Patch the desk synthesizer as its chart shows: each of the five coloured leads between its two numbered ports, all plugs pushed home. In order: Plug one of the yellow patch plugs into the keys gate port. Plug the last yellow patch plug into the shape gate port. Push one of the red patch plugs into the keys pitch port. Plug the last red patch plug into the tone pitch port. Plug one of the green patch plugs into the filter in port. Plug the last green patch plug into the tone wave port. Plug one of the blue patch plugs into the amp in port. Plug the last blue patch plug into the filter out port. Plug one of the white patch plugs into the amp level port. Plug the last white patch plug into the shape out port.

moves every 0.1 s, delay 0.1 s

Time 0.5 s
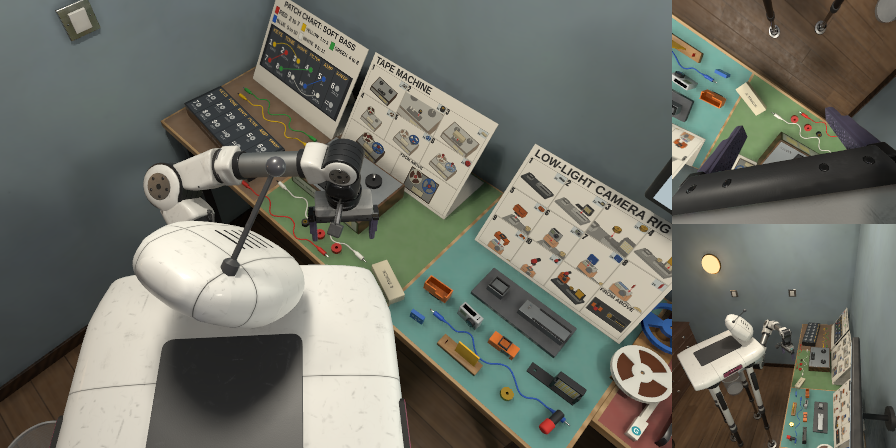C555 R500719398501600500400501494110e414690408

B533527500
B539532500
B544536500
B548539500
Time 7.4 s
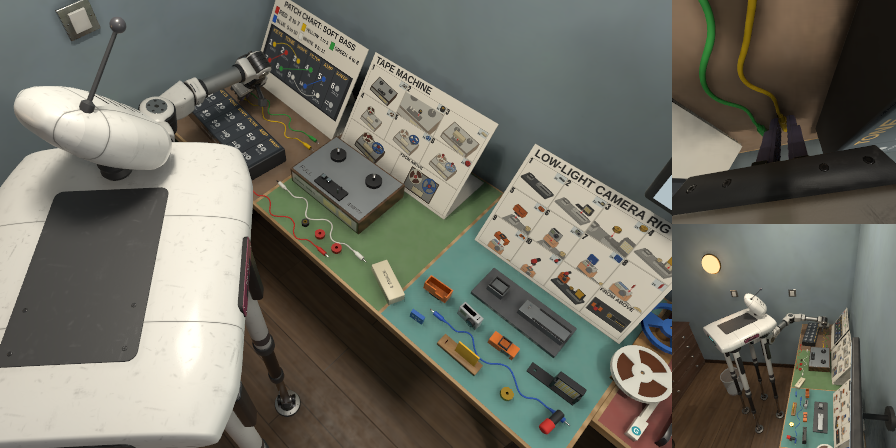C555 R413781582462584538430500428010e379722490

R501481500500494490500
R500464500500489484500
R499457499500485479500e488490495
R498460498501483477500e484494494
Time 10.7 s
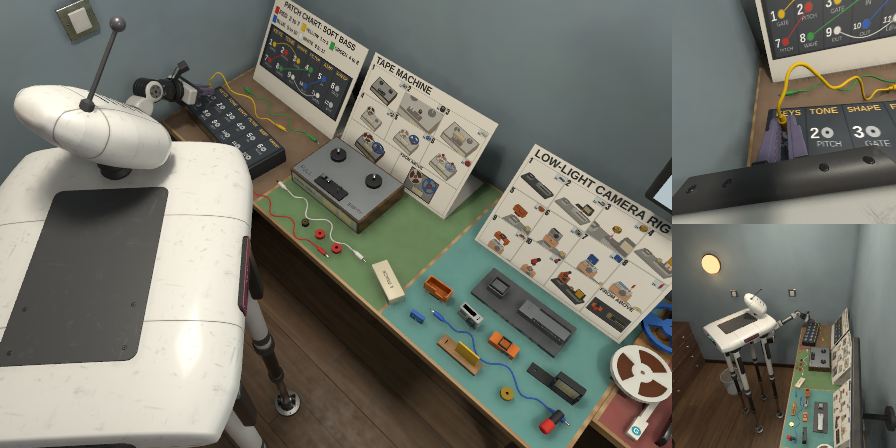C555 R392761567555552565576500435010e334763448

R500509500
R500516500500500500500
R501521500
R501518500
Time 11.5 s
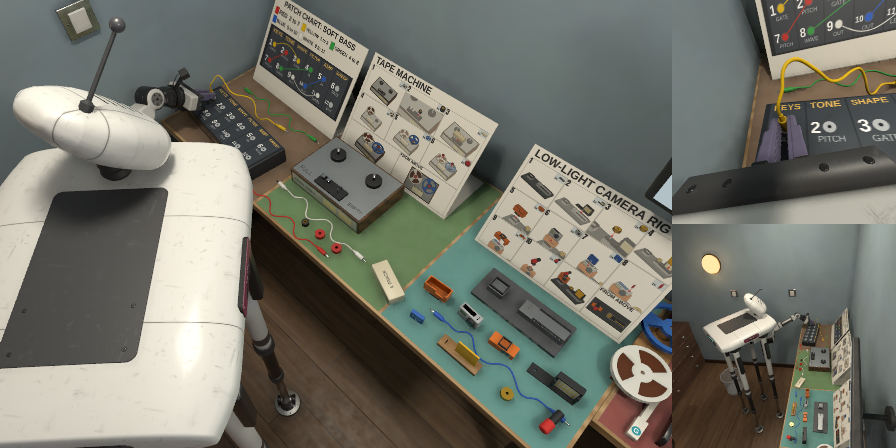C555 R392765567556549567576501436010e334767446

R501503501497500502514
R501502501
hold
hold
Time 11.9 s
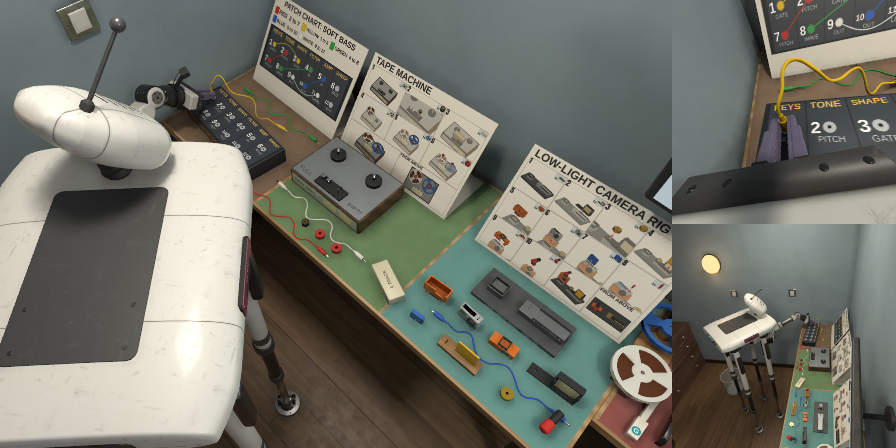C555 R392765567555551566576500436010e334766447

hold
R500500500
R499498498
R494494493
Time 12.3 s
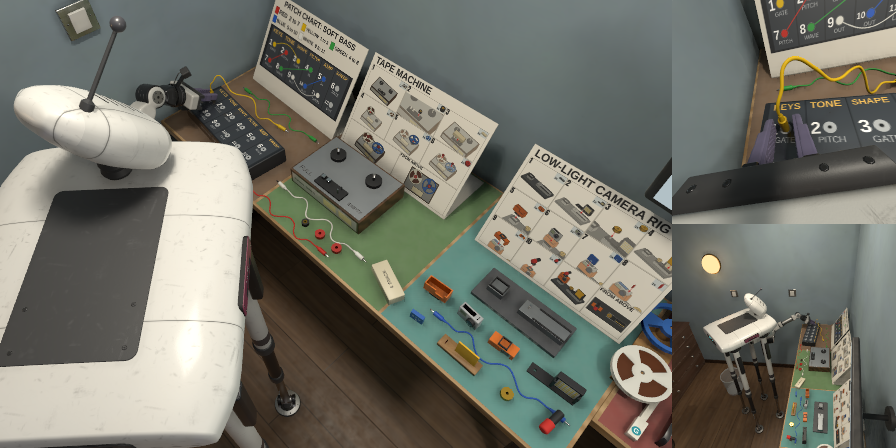C555 R392765567555552565576500436024e334765447

R488489487500500500504
R483482479499499499500
R482477474497497499500
R487473471490491499500
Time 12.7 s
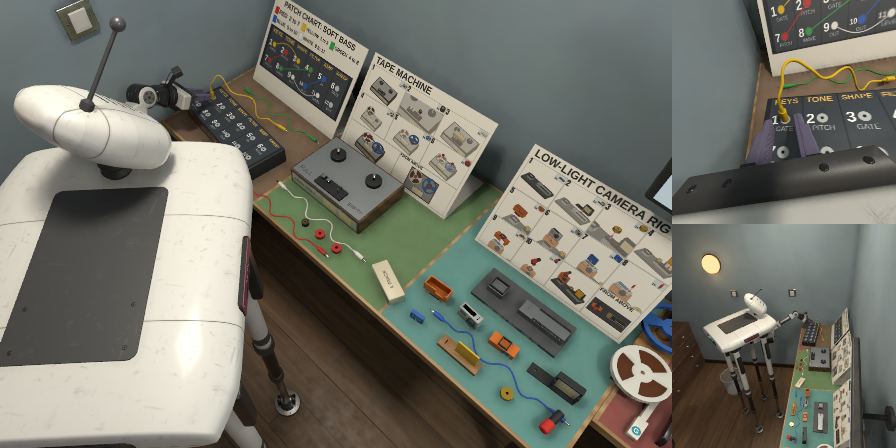C555 R386759559554552566578499437028e330764441

R496472471483484498500
R505474473480480497500
R510477477479479497500
R516482481479479497500
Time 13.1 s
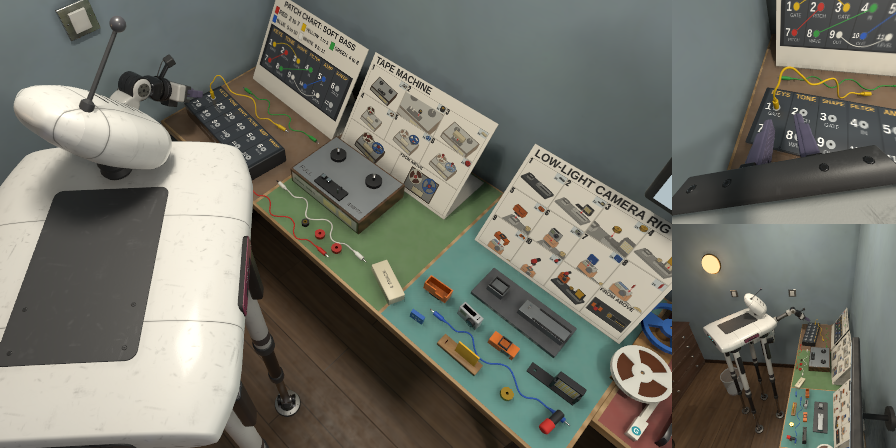C555 R387748548540567563590482461028e325749440

R523486484478479497500
R530492488478479497500
R536495490479479497500
R542500492479479497500
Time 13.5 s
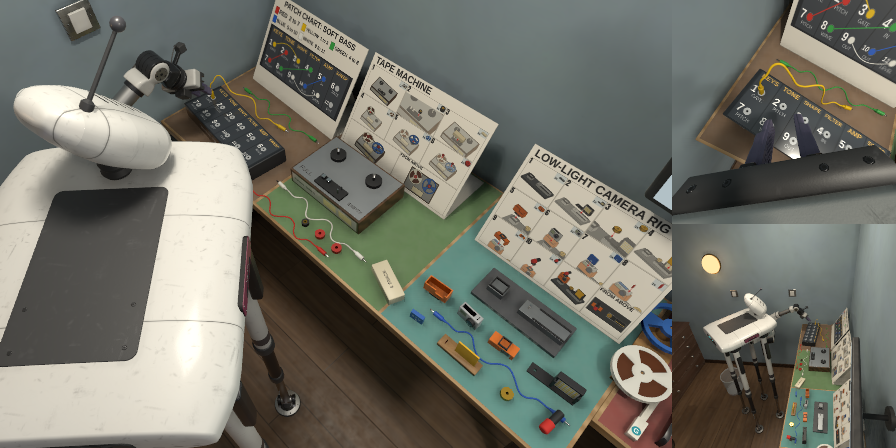C555 R399744543527583550596471496028e328732451

R547503494479478497500
R549505496479478497500
R550505496479479497500
R549505496479479497500e543487538
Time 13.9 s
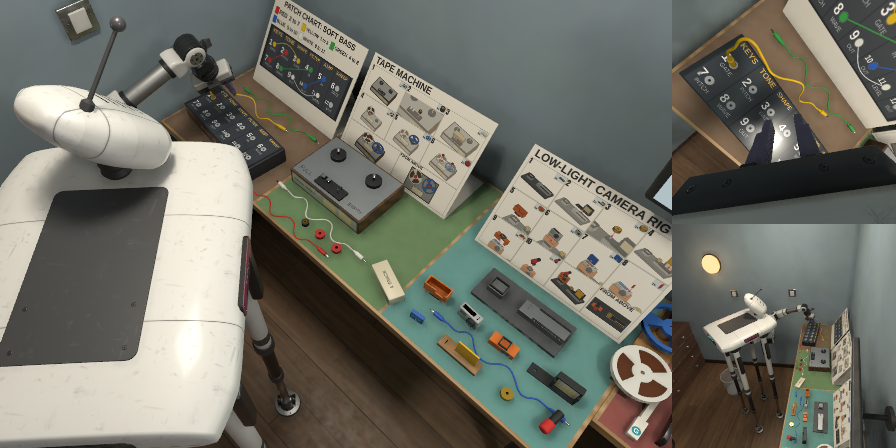C555 R419745541519593530590471533028e343721468

R549505496479479497500e545491535
R548510497480479497500e543497530
R545517499480479497500
R539530502480479497500
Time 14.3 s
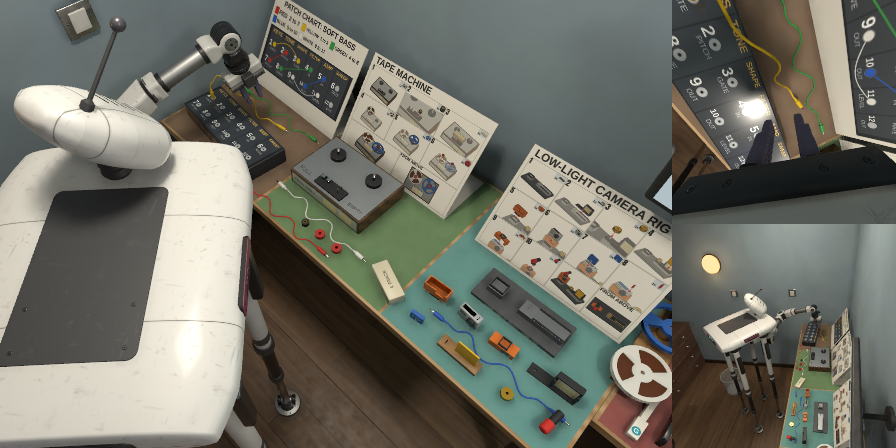C555 R438749540518598507574482565028e361719482

R532541506481481497500
R523544507485484497500
R515538507489488498500
R509527506493492498500
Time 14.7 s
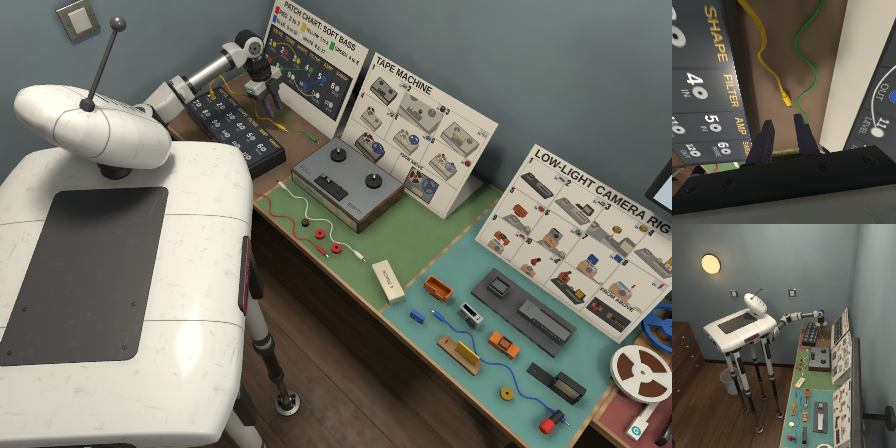C555 R449765542522597489556496583028e372727488

R506518504495495499500
R503509502
hold
hold
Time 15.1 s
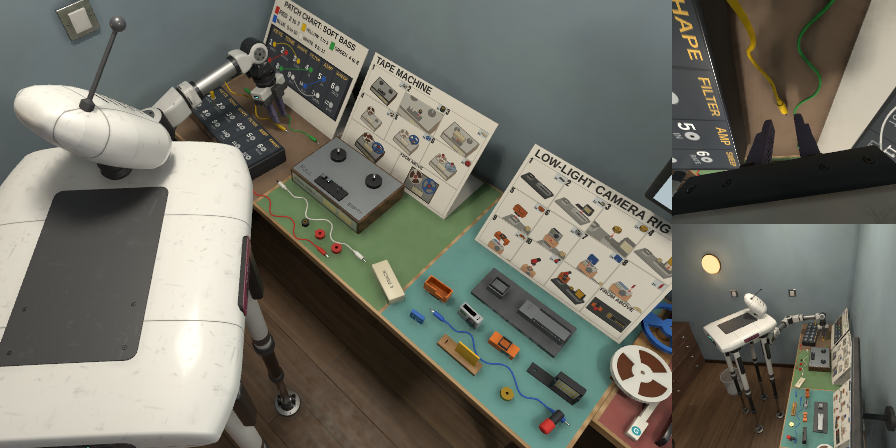C555 R450770543524596486553500585028e374730488

hold
R498510500501496501500
R498520500502493502500
R498524500501493502500
R499519500
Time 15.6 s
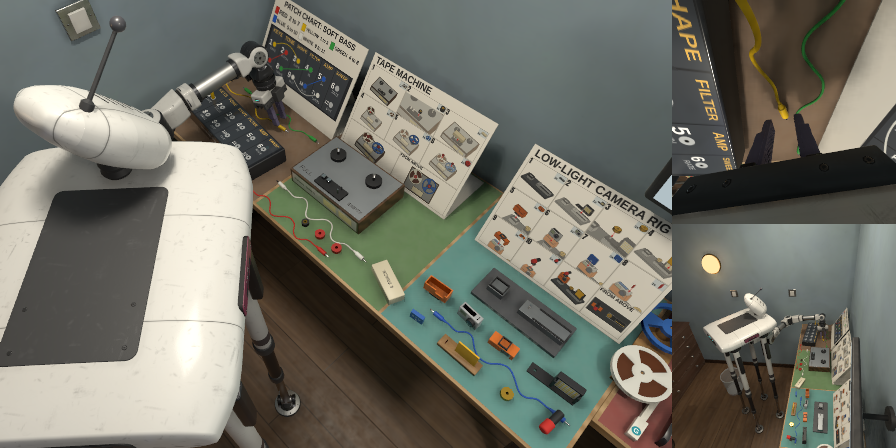C555 R450775544523597489547499588028e372732488

R499515500500499501500
R500510500501500501472
R500505500
hold
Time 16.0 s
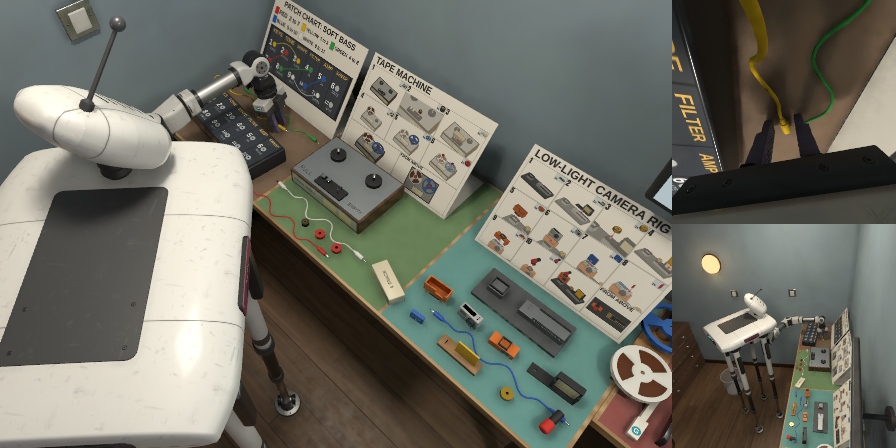C555 R450781544522597489545500589028e372734488

hold
hold
hold
R501498500
R501489500503503500500
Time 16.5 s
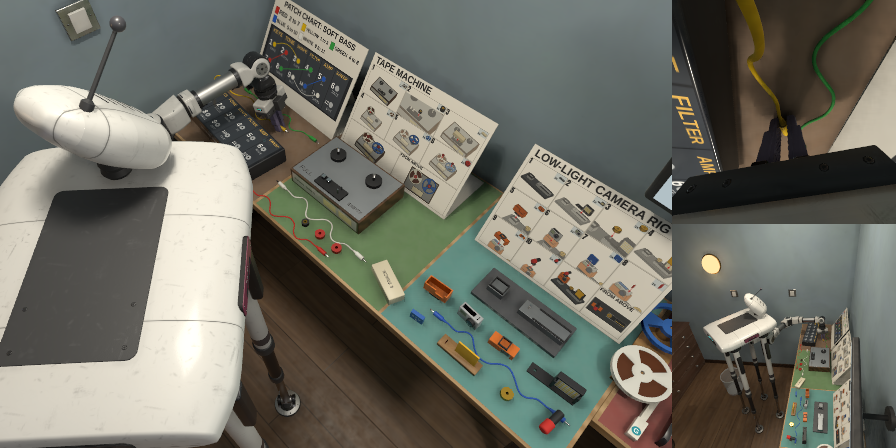C555 R449781544522597490545499589010e372734488

R501477501507508501500
R499464502513514502500e493482497
R497457503517519502500
R492463504519522503500
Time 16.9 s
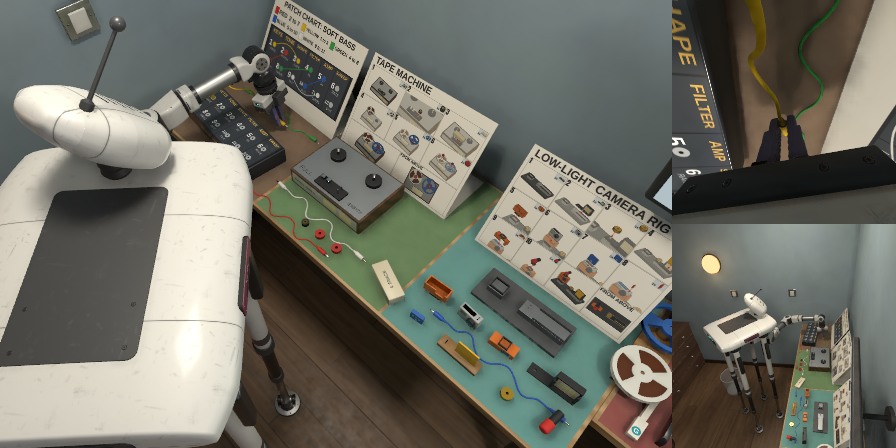C555 R450771544519598499557489581010e369727487

R488473505519522503500
R485483505519522503500
R484485505520522503500
R484486505520522503500
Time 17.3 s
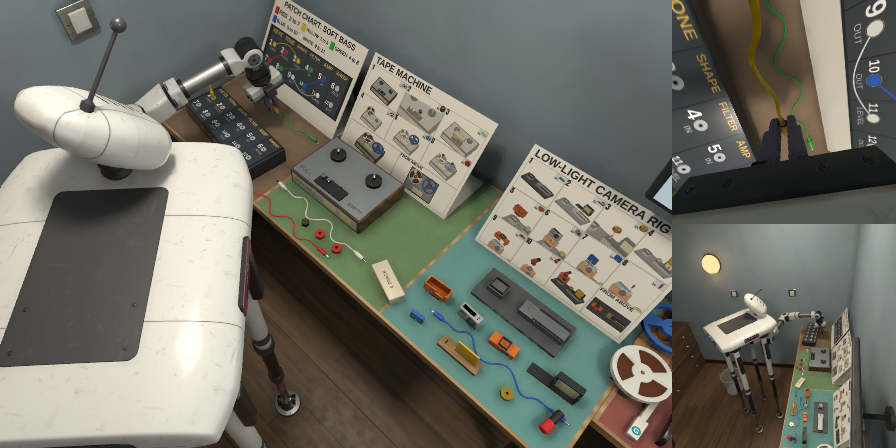C555 R444760546518596521580474554010e360723482

R484486505519522502500
R484487505519522502500
R484488504520522503500
R483490503520522503500
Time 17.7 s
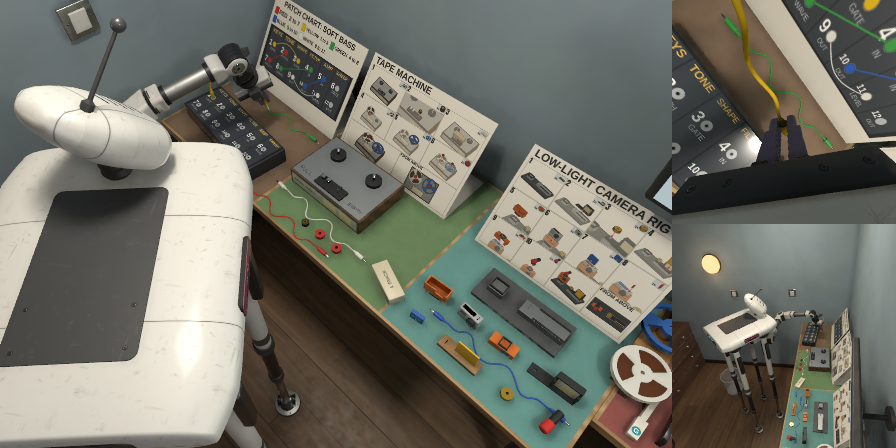C555 R438754548523588541593467518010e349724474

R481493502520522502500
R479498500519522502500
R478502498519522503500
R476506496520523503500
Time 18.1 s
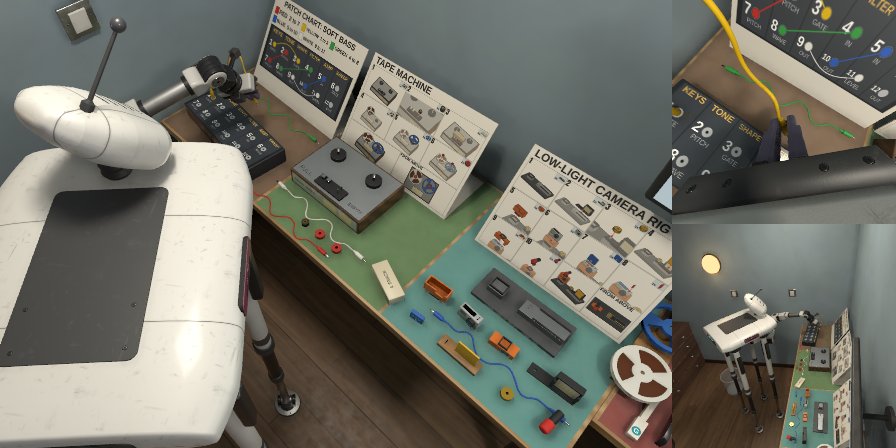C555 R430752548535576555594471480010e337731463

R475508495520523502500
R474509494520522502500
R475509495519521502500
R479507496516518502500
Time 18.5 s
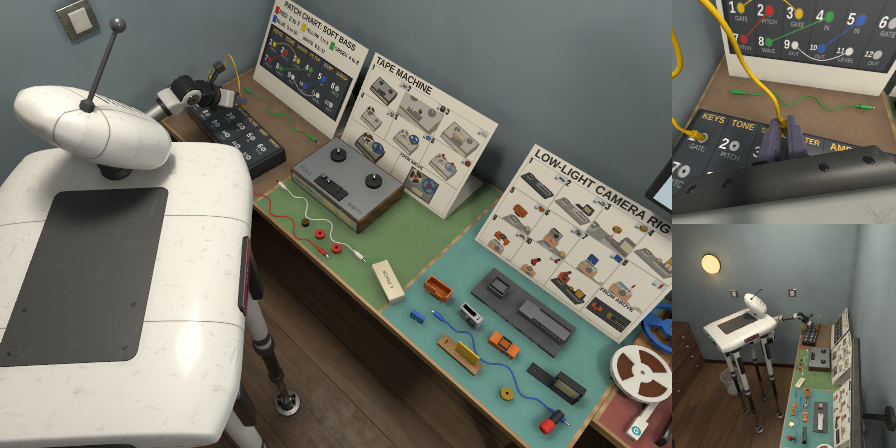C555 R419755546550561561583486446010e327745447

R483506497513514502500
R489504498509510502500
R492503498506507501500
hold
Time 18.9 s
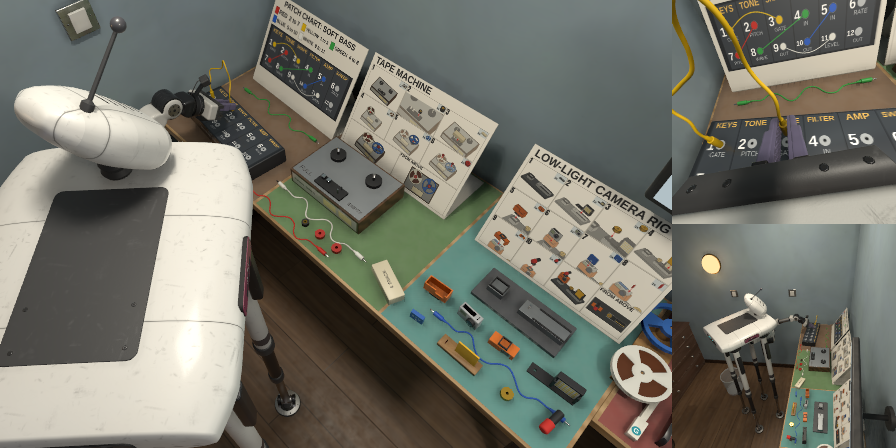C555 R413757545560553560572499430010e325752440

hold
hold
R500506501
R500511501501500500500
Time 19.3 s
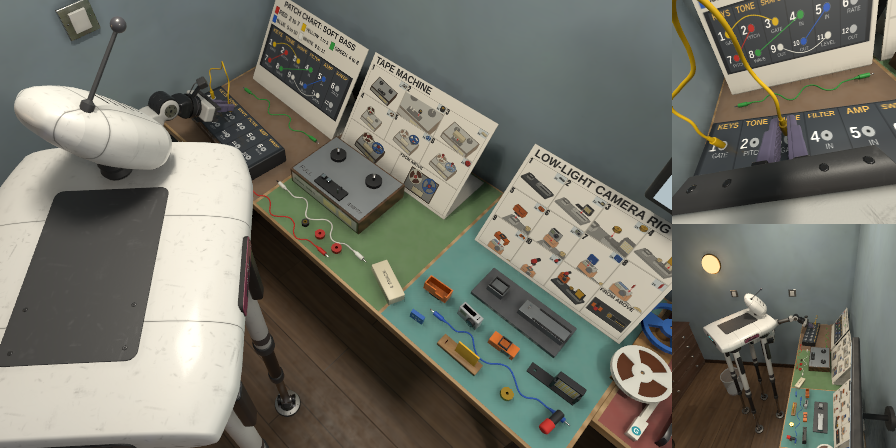C555 R412758545561552560570500429010e325753439

R500511501501500499500
R500508501
R500507500
R501510500
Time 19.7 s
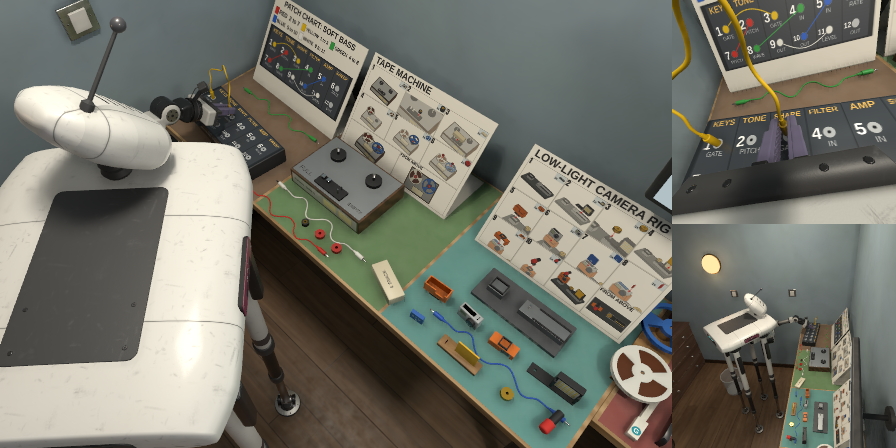C555 R412762545561551561570500429010e325756438

R501516500
R501521500
R501519501
hold
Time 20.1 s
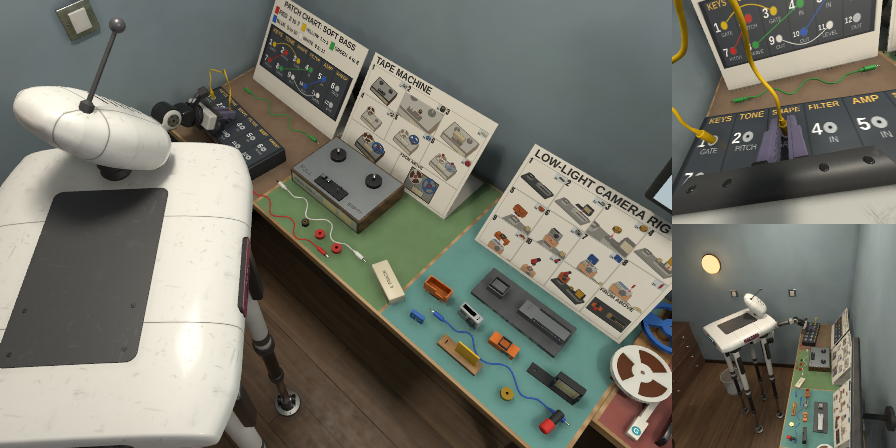C555 R412765545562548562571500429010e326759436

hold
R501509501
R501504501497500502514
R501503501
hold
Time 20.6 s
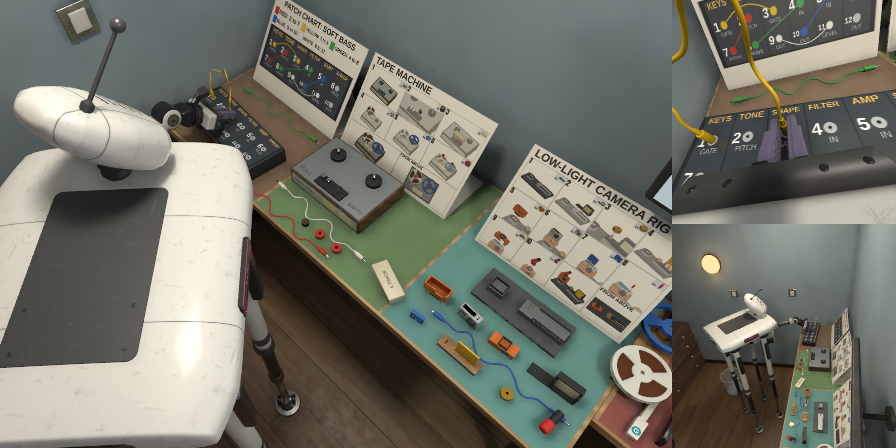C555 R412765545562550561570500429010e326758437

hold
hold
hold
R499498499
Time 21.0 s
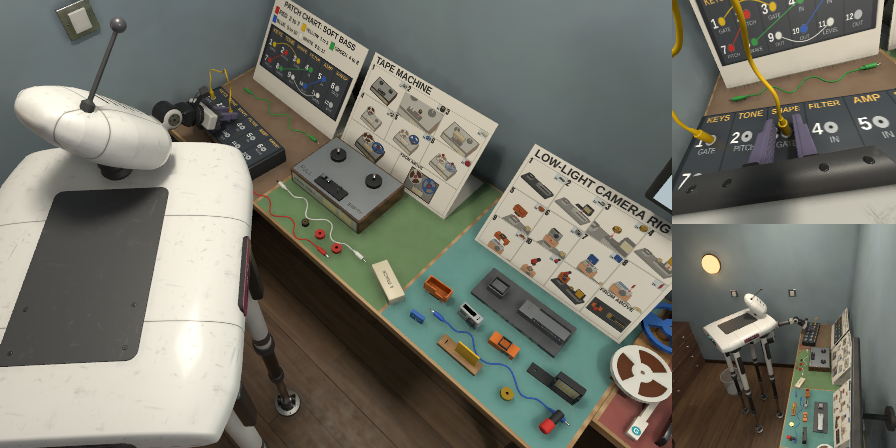C555 R412765545561551561570500429024e326758438

R494494494
R488488488
R480483480499501502497
R477480476498503504500
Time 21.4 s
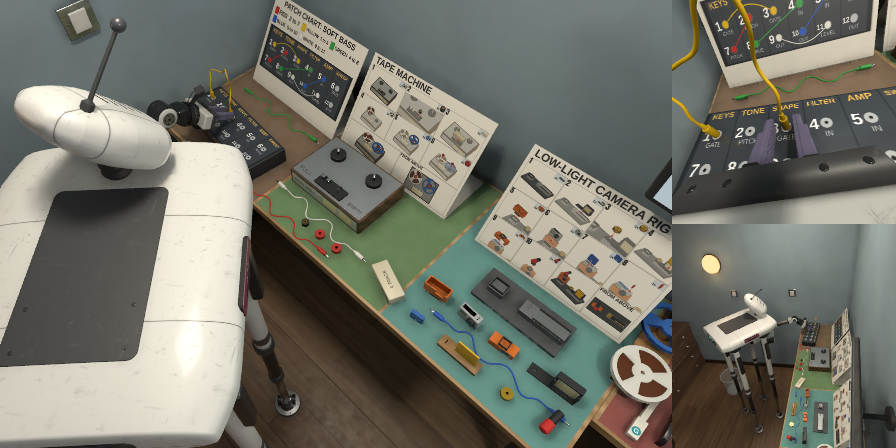C555 R408761541561552560570500429024e323755433

R479479475494508511500e490471492
R485481477489513517500
R492484481486516522500
R496487483486516523500
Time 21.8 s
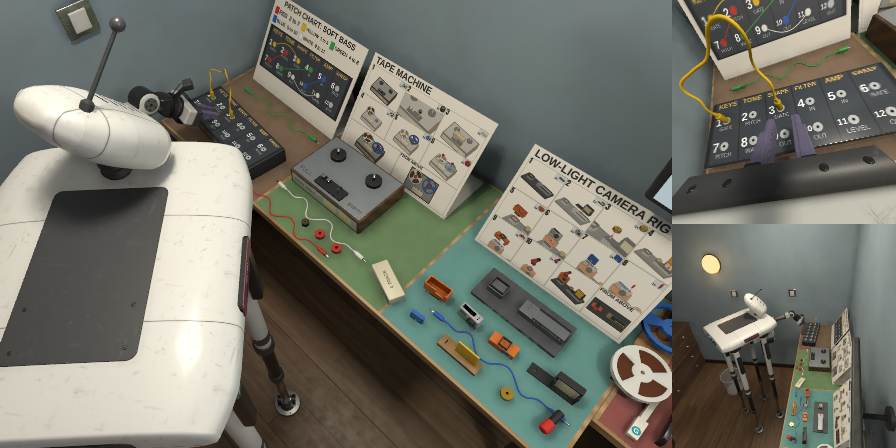C555 R401753531556570544558504419021e320740434

R498489484487517523500
R500490482488518522500
R504492480490519522500
R507495478493521521500
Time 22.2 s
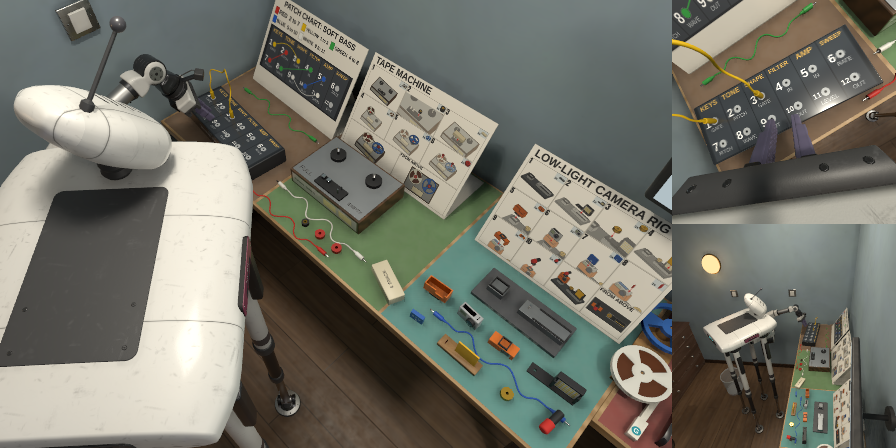C555 R402749524539590518535504406021e325721445

R511498476496523519500
R515500474498525518500
R518502472500526516500
R519503471502526515500
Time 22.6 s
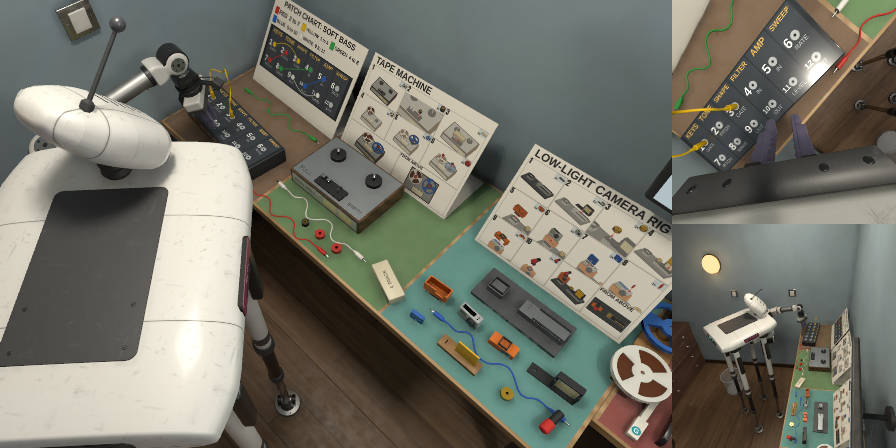C555 R408749513518598505500505400021e331711452

R520503471502526514500
R520503471502527514500
R521506471502527514500
R521509471503527514500
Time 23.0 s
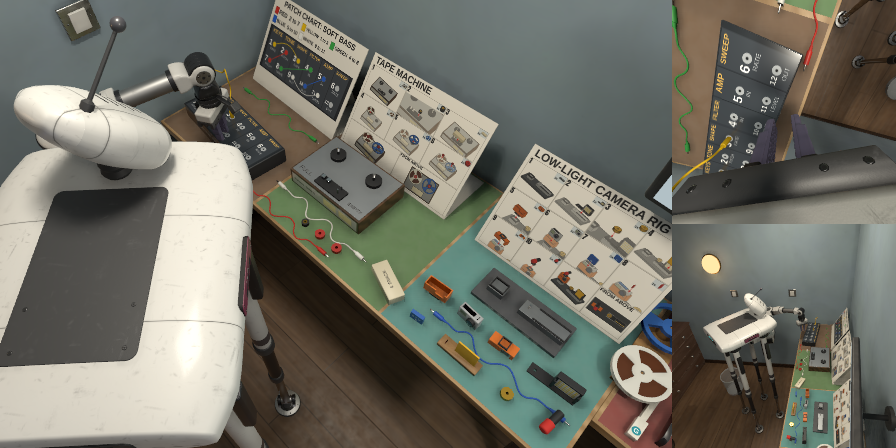C555 R416750501500600506462505408021e337705457

R521516469504526514500
R520521469505526512500
R518525472505522510500
R515525477505518507500
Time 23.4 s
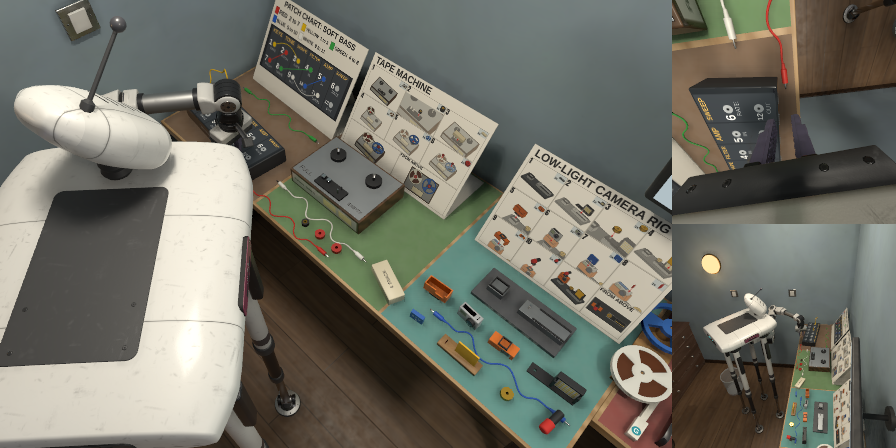C555 R425758489485598515432501427021e344701464

R511520483504513505500
R507514489503508503500
R503507494501504501500
hold
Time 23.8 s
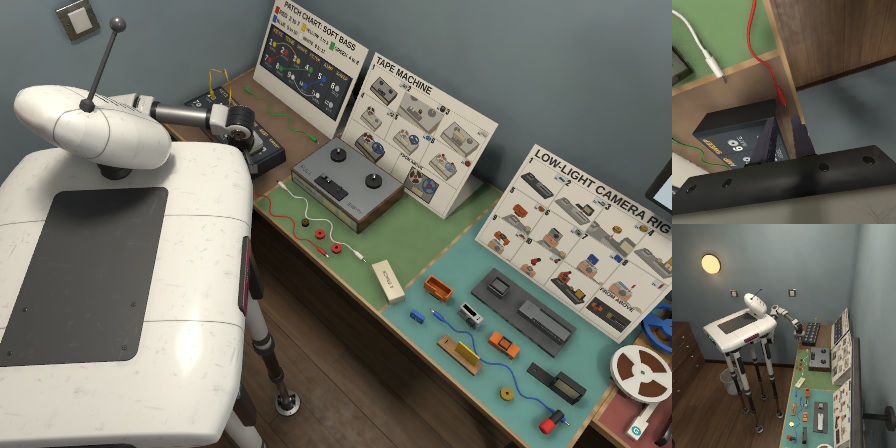C555 R428765484482596522423500437021e348701467

R500500500
hold
R501501500501500501500
R506507495505502504500
R510515492509503506500
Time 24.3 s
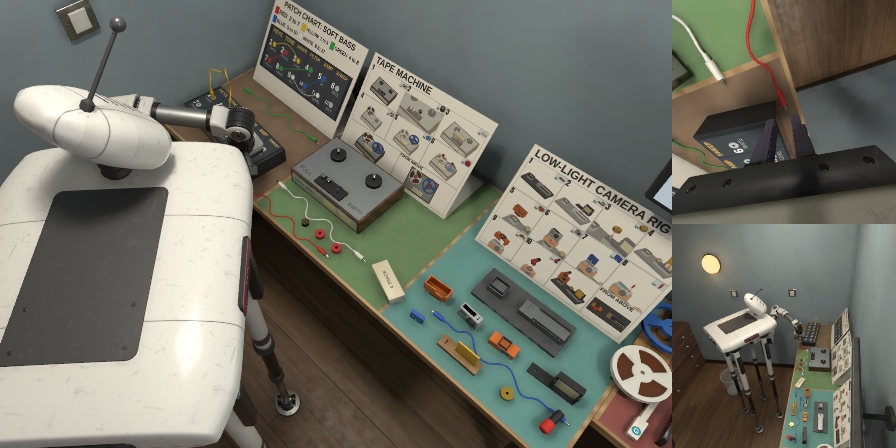C555 R428765484482596523422500437021e350700469

R507520494509504507500
R500522499508503506500
R497522502505502504500
R497521503
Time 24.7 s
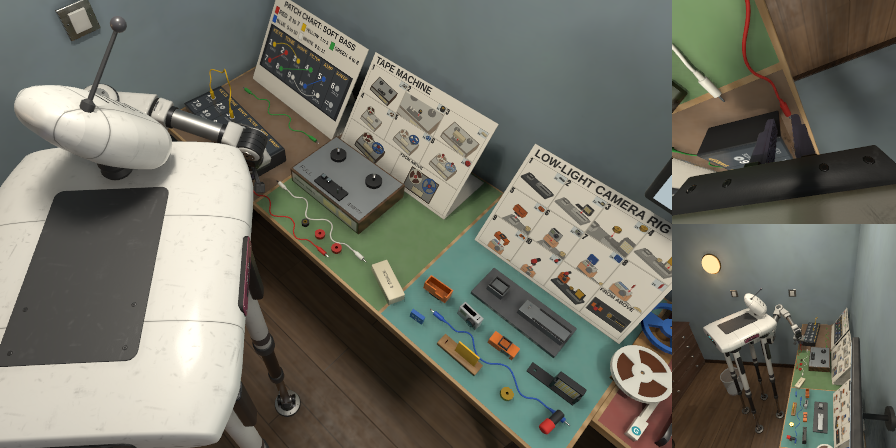C555 R430773483474590535420500441021e359698474

R498517503
R498514502
R499510501
R499507500500500499479
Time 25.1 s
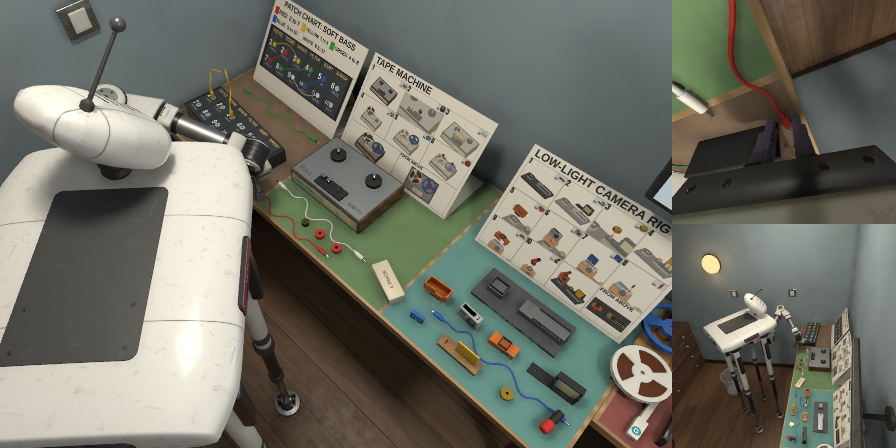C555 R429780484474590536419500441021e359701476

hold
R500501500500500500500
hold
R500501501
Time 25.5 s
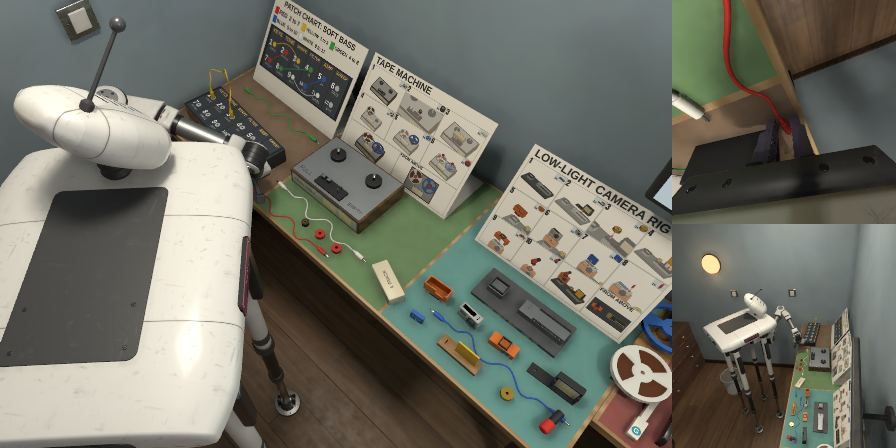C555 R429781484474590536419500441011e359702476

hold
R499499500
R500490498499499499500
R501477496498497498500
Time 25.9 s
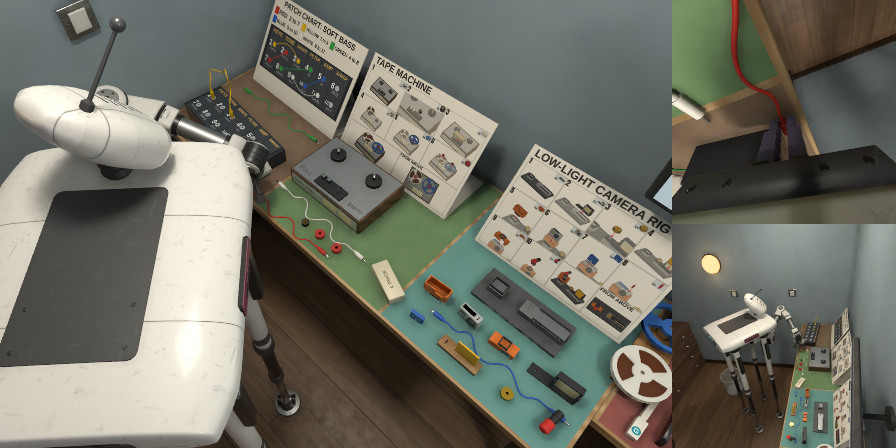C555 R429781484474590535419500441010e358701475

R502459493496494497500e489488488
R502445492494491495500e486485483
R502438494491490492500e480489480
R502437498488490489500e479496481
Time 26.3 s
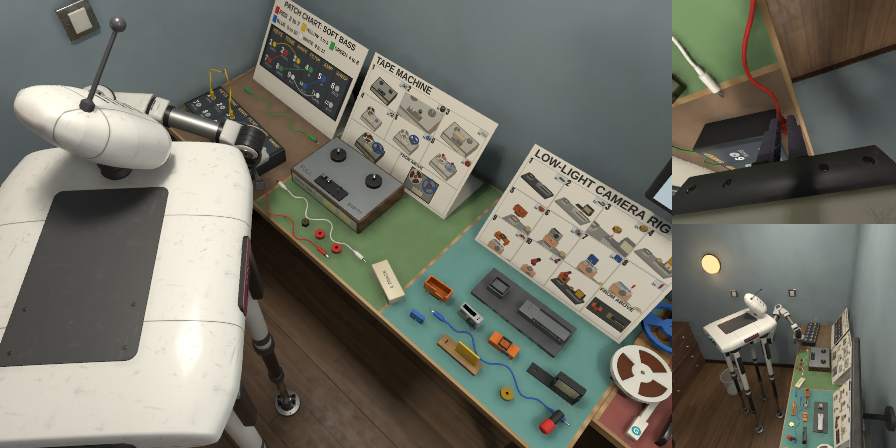C555 R430763481477593528425501434010e353696469

R502437501486490487500
R501436503486490486500
R501436503487489485500
R502436505487489485500
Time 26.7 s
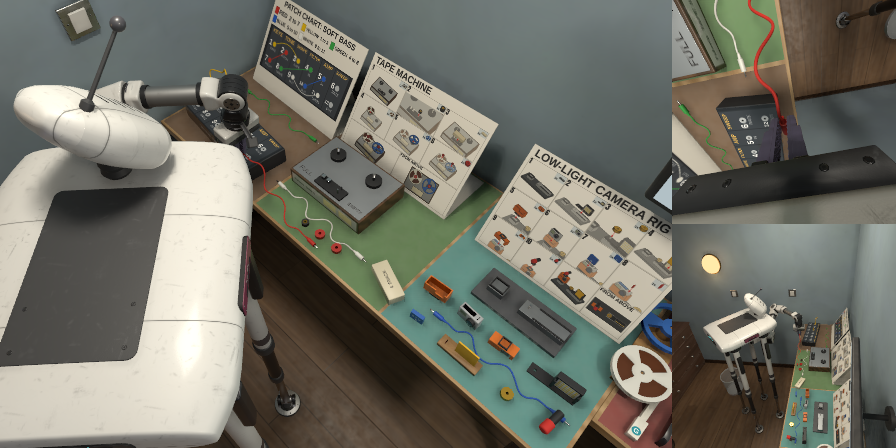C555 R431737481494599508435502424010e346696463

R502435507488488484500
R502435508489487484500
R502435509490486484500
R502437510491485485500
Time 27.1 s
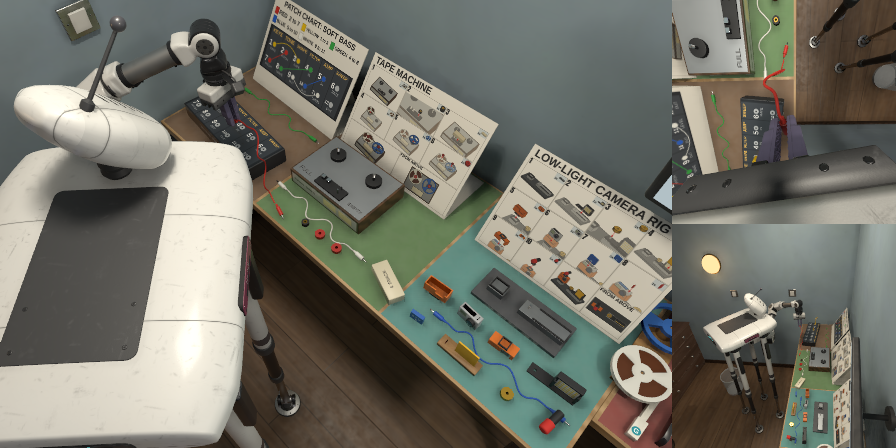C555 R431710483516598493449502414010e345693460

R502445510492487487500
R501457508494489490500
R501475505497494494500
hold
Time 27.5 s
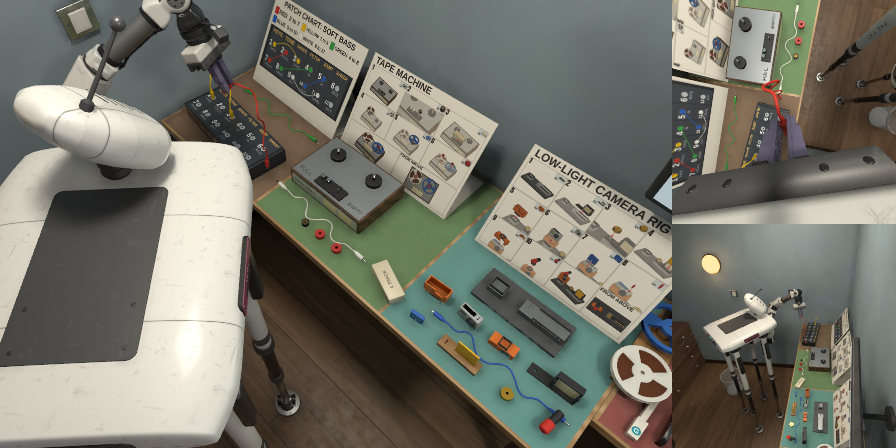C555 R432690486534593487465500406010e347689459

hold
hold
hold
hold
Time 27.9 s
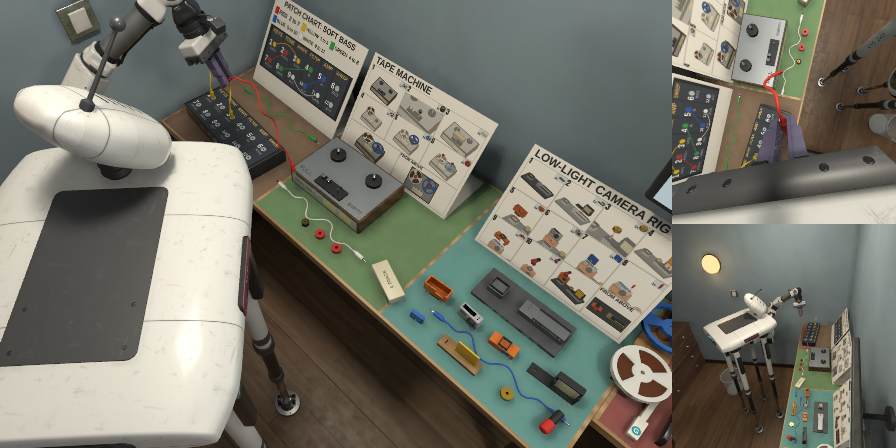C555 R432689486535593487465501406010e347689459

hold
hold
hold
hold
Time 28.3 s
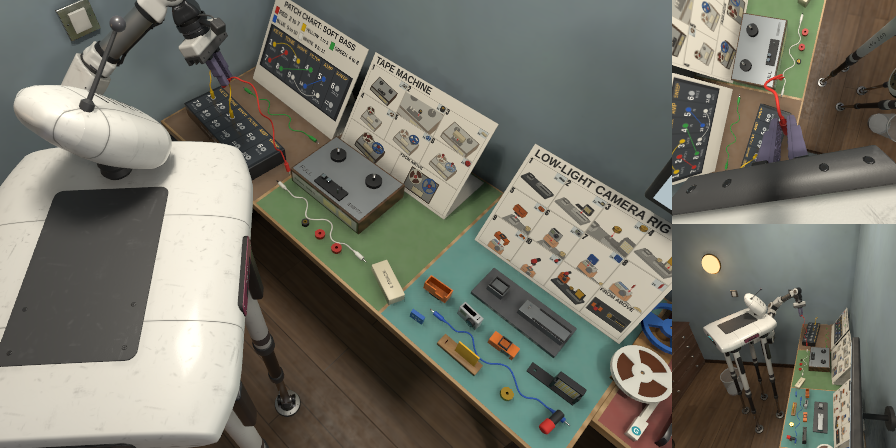C555 R432689486535593487465501406010e347689459

hold
hold
hold
hold
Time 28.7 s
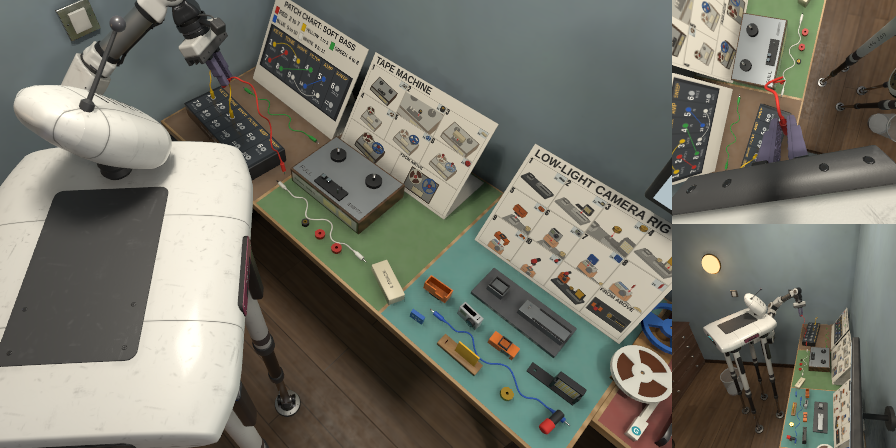C555 R432689486535593487465501406010e347689459

hold
hold
hold
hold
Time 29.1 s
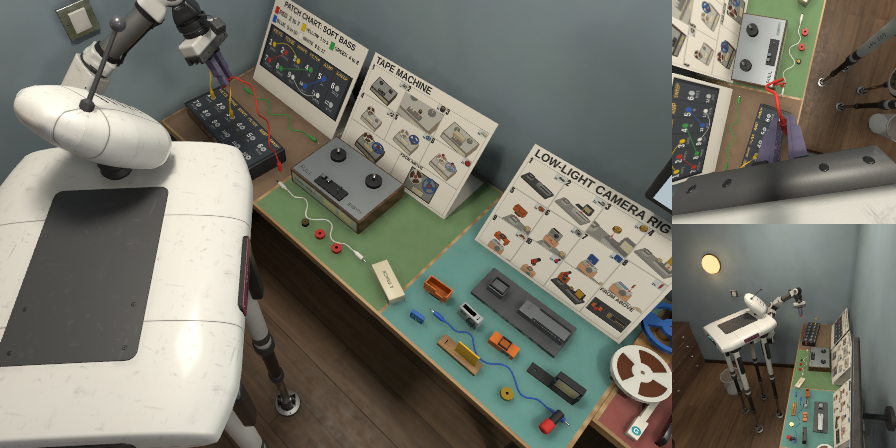C555 R432689486535593487465501406010e347689459

hold
hold
hold
hold
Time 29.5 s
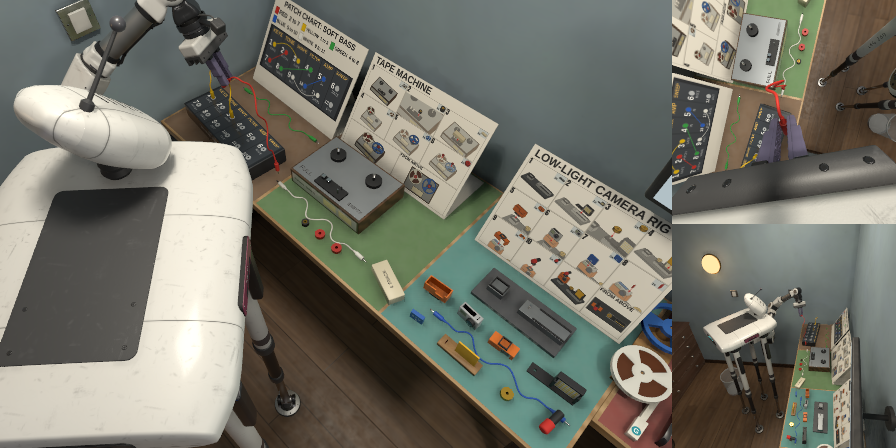C555 R432689486535593487465501406010e347689459

hold
hold
hold
hold
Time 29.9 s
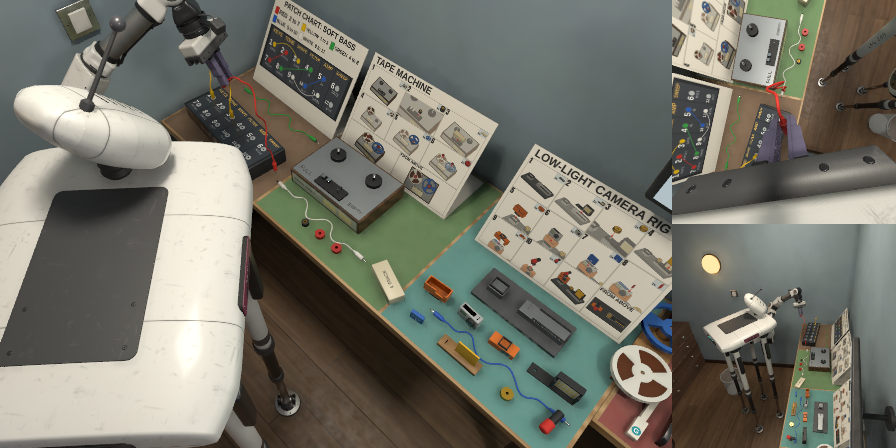C555 R432689486535593487465501406010e347689459

hold
hold
hold
hold
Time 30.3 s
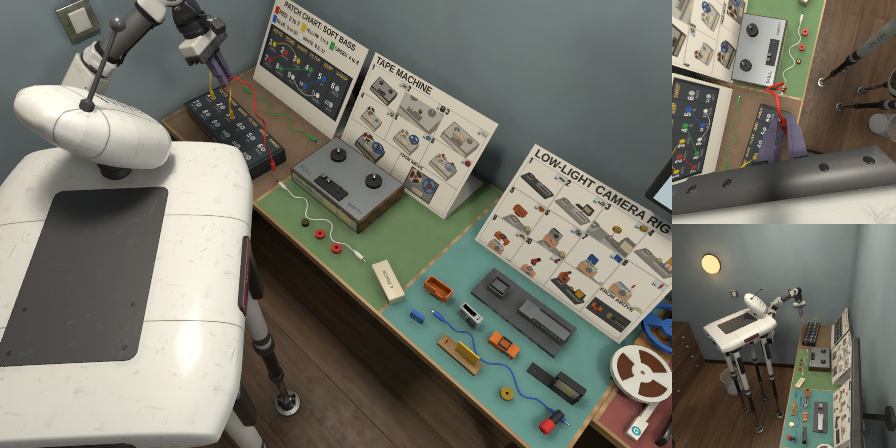C555 R432689486535593487465501406010e347689459

hold
hold
hold
hold
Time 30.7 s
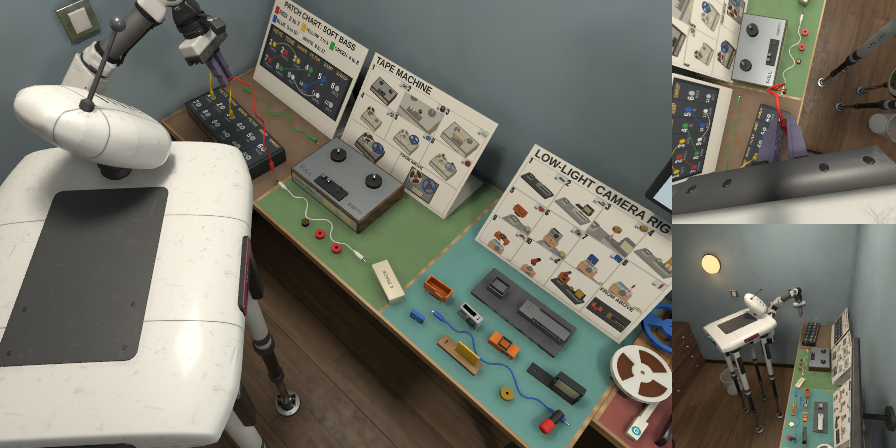C555 R432689486535593487465501406010e347689459

hold
hold
hold
hold
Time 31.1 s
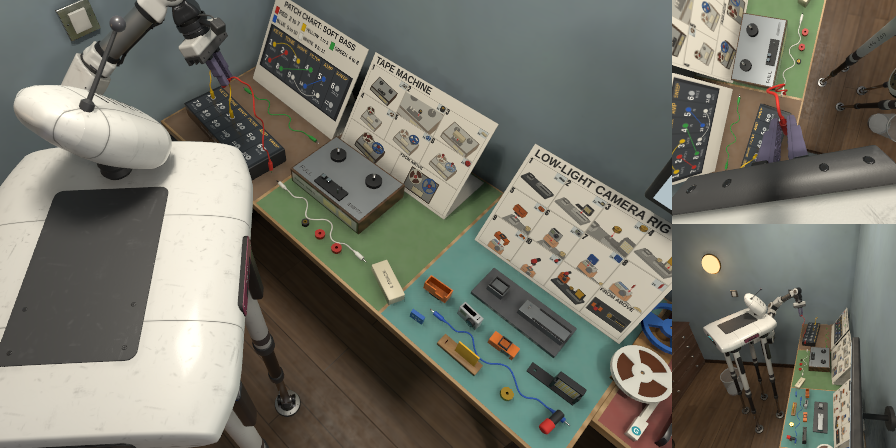C555 R432689486535593487465501406010e347689459

hold
hold
hold
hold
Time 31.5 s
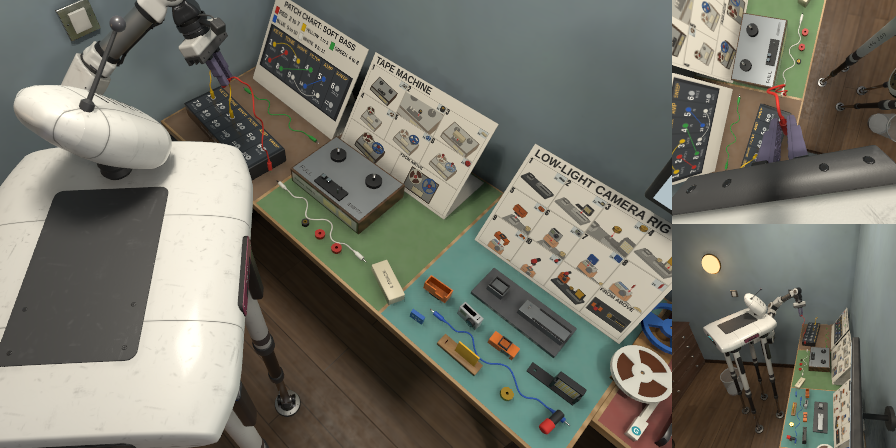C555 R432689486535593487465501406010e347689459

hold
hold
hold
hold
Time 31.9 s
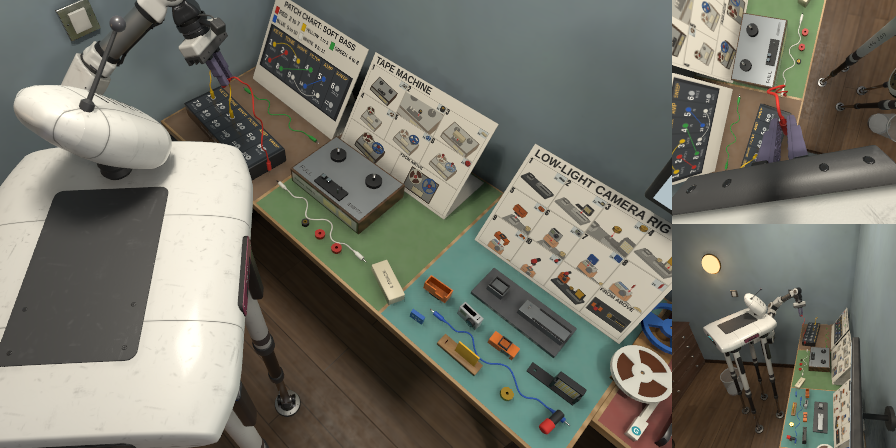C555 R432689486535593487465501406010e347689459

hold
hold
hold
hold
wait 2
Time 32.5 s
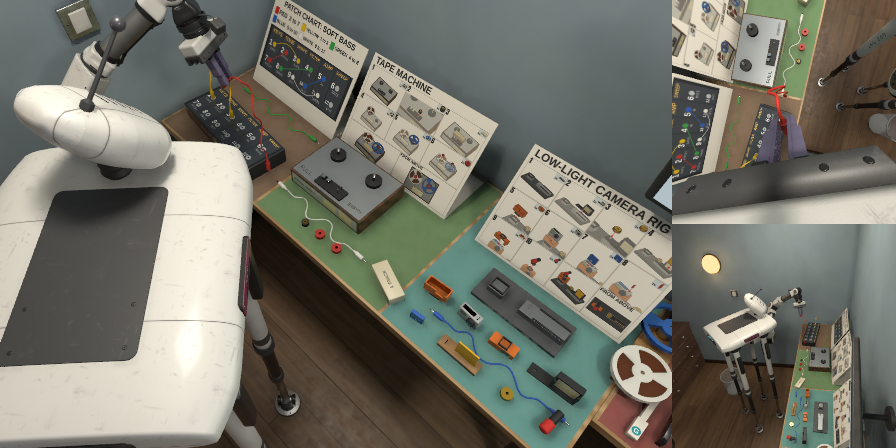C555 R432689486535593487465501406010e347689459

hold
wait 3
R497500506
R493501513499499500500
R488502521499499499500
